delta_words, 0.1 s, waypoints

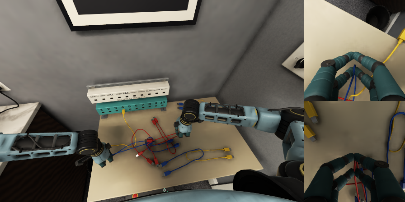R 162 607 269, 1 100 0, 16 0 -99, 0, tips 19 -6 130, 19 5 130, -19 5 131, -19 -5 131. L -226 624 142, 0 100 0, -55 0 83, 0, tips 19 3 132, 19 -6 132, -19 -5 132, -19 4 132. Base. Camera 1449, 0 77 63, 100 0 0

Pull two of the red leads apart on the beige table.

R right 12 up 1 away 3 tipaway 0 open 1t500526483i500463469m500462469r500538469 L left 2 near 1 ccw 1t500471479i500540467m500539468r500460467 B500500500
